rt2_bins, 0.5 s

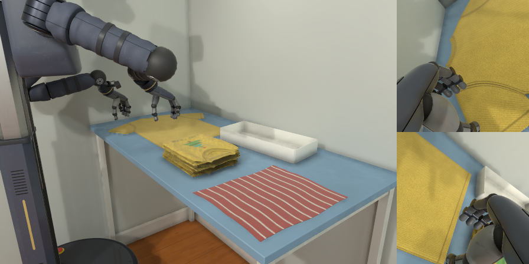R 427 -7 125, 0 0 -100, 98 19 0, 57, tips 15 10 124, 21 82 125, 4 82 125, -12 82 122, -28 86 110. L 284 306 70, 0 0 -100, -79 -62 0, 57, tips 15 -10 124, 21 -82 125, 4 -82 125, -12 -82 122, -28 -86 110. Base. Camera 157 -1197 442, 31 90 -30, 94 -33 -2

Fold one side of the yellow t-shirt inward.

0 123 125 89 128 128 136 144 128 133 128 128 121 128 128 122 128 128 122 128 128 124 128 120 104 121 128 129 160 144 128 124 128 128 135 128 128 134 128 128 134 128 128 132 128 128 128 128
